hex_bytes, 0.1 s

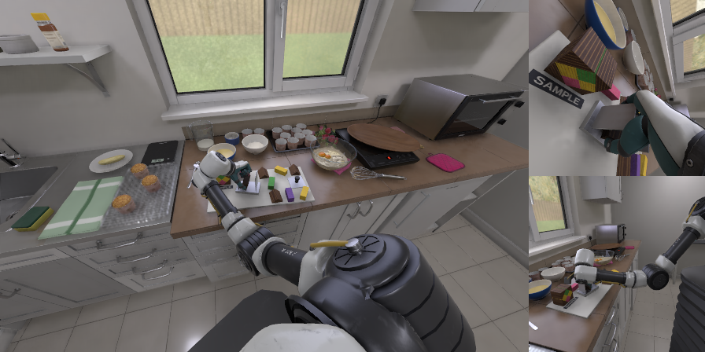R -84 560 552, 43 90 -5, 12 0 99, 33, tips 14 13 124, 15 80 125, 6 44 69, -10 41 61, -21 40 55. Base. Head -40 43. Camera 1527, 0 69 72, 100 0 0

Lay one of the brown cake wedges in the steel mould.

80E8018028028CE7FFCEA800800800800800800800800800800800800800800800800800800800800
